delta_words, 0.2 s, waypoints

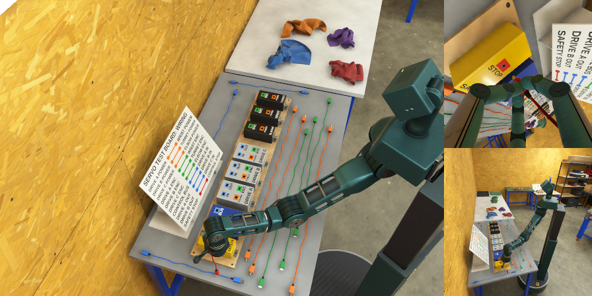R -100 1427 715, -13 78 62, -15 -63 76, 2, tips 0 -1 147, 12 7 152, -12 7 152. Base. Camera 1556, -4 78 62, 100 5 0

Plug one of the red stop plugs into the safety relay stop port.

R left 1 down 5 near 2 tipaway 0 open 3t500505496i476486484m524486484 B500500500
